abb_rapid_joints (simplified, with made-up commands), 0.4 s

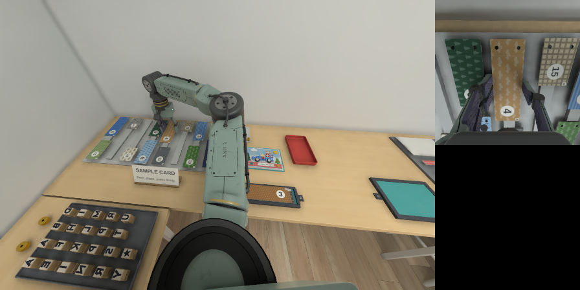R joints 15 101 -98 68 103 -87 62, 824 205 828, 0 -1 -100, -16 -99 1, 55. Torso joints 606. Base. Head -4 48. Camera 235 -5 1334, 67 -5 -74, -7 -100 0
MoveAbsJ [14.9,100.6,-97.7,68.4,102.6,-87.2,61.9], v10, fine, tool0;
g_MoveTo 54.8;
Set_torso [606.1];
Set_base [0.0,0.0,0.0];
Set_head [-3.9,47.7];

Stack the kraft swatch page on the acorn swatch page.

MoveAbsJ [16.6,105.3,-95.5,69.5,106.1,-90.6,59.8], v150, fine, tool0;
g_MoveTo 47.2;
